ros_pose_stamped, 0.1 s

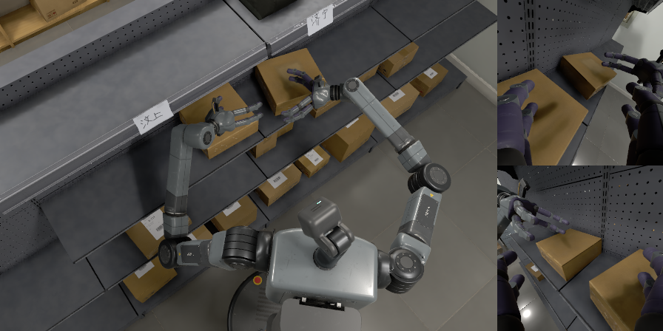R 741 159 523, -1 96 -28, 100 -1 -8, 151, tips 22 -109 162, 22 109 162, -22 109 162, -22 -108 163. L 650 332 537, 81 -39 -43, -25 -90 34, 151, tips 22 88 175, 22 -88 176, -22 -88 176, -22 89 176. Camera -255 184 1919, 43 5 -90, 14 -99 1
right_pose: {position: {x: 0.7411, y: 0.1594, z: 0.5234}, orientation: {x: -0.586, y: -0.544, z: -0.403, w: 0.445}}
right_gripper: {position: 0.1513}
right_thumb: {thumb_x: 0.0221, thumb_y: -0.1087, thumb_z: 0.1617}
right_index: {index_x: 0.0221, index_y: 0.1087, index_z: 0.1621}
right_middle: {middle_x: -0.0221, middle_y: 0.1088, middle_z: 0.1620}
right_ring: {ring_x: -0.0221, ring_y: -0.1075, ring_z: 0.1625}
left_pose: {position: {x: 0.6502, y: 0.3321, z: 0.5371}, orientation: {x: 0.846, y: -0.026, z: 0.486, w: 0.217}}
left_gripper: {position: 0.1513}
left_thumb: {thumb_x: 0.0221, thumb_y: 0.0883, thumb_z: 0.1754}
left_index: {index_x: 0.0221, index_y: -0.0881, index_z: 0.1756}
left_middle: {middle_x: -0.0221, middle_y: -0.0884, middle_z: 0.1756}
left_ring: {ring_x: -0.0221, ring_y: 0.0885, ring_z: 0.1758}

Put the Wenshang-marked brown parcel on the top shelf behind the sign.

right_pose: {position: {x: 0.7086, y: 0.2000, z: 0.5169}, orientation: {x: -0.564, y: -0.545, z: -0.389, w: 0.484}}
right_thumb: {thumb_x: 0.0221, thumb_y: -0.1086, thumb_z: 0.1618}
right_index: {index_x: 0.0221, index_y: 0.1083, index_z: 0.1620}
right_middle: {middle_x: -0.0221, middle_y: 0.1085, middle_z: 0.1626}
right_ring: {ring_x: -0.0221, ring_y: -0.1086, ring_z: 0.1618}
left_pose: {position: {x: 0.6095, y: 0.3657, z: 0.5339}, orientation: {x: 0.825, y: -0.016, z: 0.526, w: 0.206}}
left_thumb: {thumb_x: 0.0221, thumb_y: 0.0880, thumb_z: 0.1752}
left_index: {index_x: 0.0221, index_y: -0.0883, index_z: 0.1756}
left_middle: {middle_x: -0.0221, middle_y: -0.0885, middle_z: 0.1753}
left_ring: {ring_x: -0.0221, ring_y: 0.0884, ring_z: 0.1758}
